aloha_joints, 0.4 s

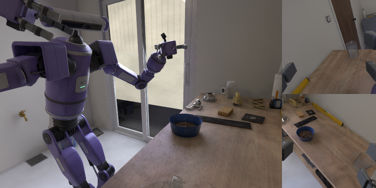R joints 16 79 82 140 -61 91 31, 310 -261 498, 74 45 -50, 50 -86 -3, 128. L joints 37 52 28 115 -67 68 -38, 527 212 425, 44 -89 -7, -89 -43 -14, 128. Torso joints 485. Camera 740 -631 424, -43 87 -26, 90 43 -5
[0.641, 0.913, 0.483, 2.010, -1.166, 1.185, -0.655, 1.00, 0.278, 1.382, 1.438, 2.447, -1.070, 1.594, 0.542, 1.00, 0.485]

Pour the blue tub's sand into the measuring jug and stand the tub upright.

[0.641, 0.912, 0.483, 2.010, -1.165, 1.186, -0.655, 1.00, 0.357, 1.323, 1.290, 2.409, -1.134, 1.597, 0.493, 1.00, 0.485]
